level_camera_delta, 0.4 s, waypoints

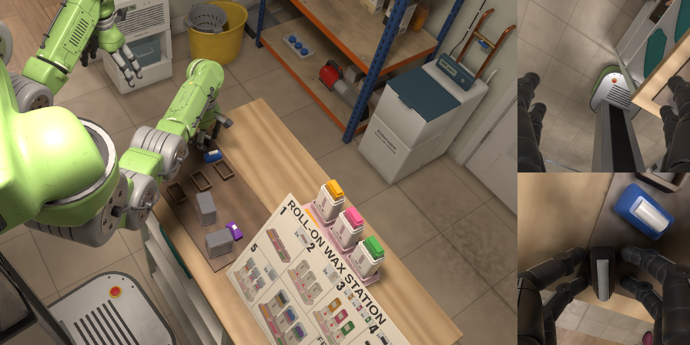R -50 1110 880, 0 100 0, -52 0 -86, 36, tips 19 -26 147, 18 26 146, -18 26 146, -18 -26 147. L -306 939 964, 0 100 0, 90 0 -43, 126, tips 18 74 147, 18 -74 147, -18 -74 147, -18 74 147. Base. Camera 1133, 8 82 57, 100 -10 0

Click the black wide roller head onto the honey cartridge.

R500500500500500500479t500512500i500488500m500488500r500512500 L500500500 B500500500
